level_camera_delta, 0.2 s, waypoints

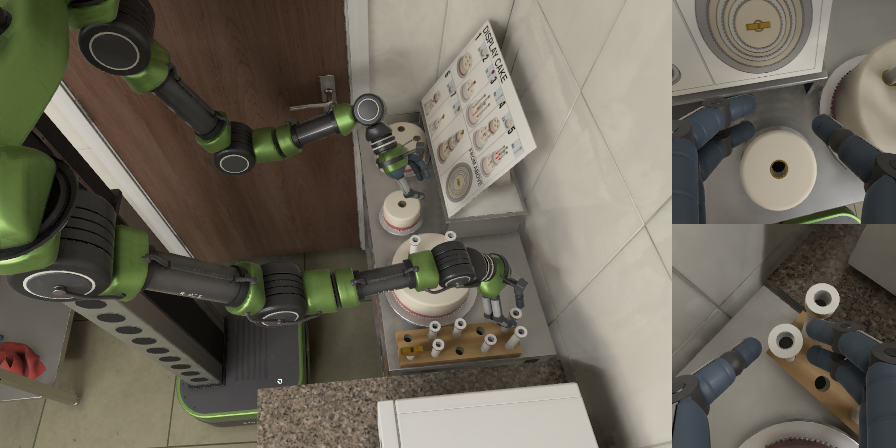R 315 1028 366, 48 78 -41, -64 -1 -77, 34, tips 0 -26 146, 12 25 146, -12 25 147. L 140 995 694, 61 78 -12, -19 0 -98, 43, tips 0 31 145, 12 -29 147, -12 -30 147. Base. Camera 1164, -7 86 51, 100 8 0

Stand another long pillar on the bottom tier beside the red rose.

R500501500500500500494t500505500i500496500m500496500 L500500500500500500501t500499500i500500500m500500500 B500500500
